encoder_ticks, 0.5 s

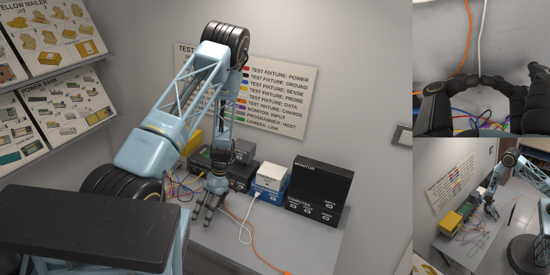R joints 21 59 7 110 -19 17 -151, 597 -140 22, -8 4 -100, -88 47 9, 0, tips 0 -15 157, 30 105 171, 0 6 159, -30 106 171. Torso joints 678. Base. Camera -403 -237 975, 85 12 -52, 15 -99 2
2291,2718,2132,3302,1833,2245,332,0,0,-15,157,30,105,171,0,6,159,-30,106,171,678,0,0,2048

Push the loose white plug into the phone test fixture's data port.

2299,2694,2141,3314,1832,2261,332,0,0,-13,157,30,105,171,0,4,158,-30,105,171,678,0,0,2048
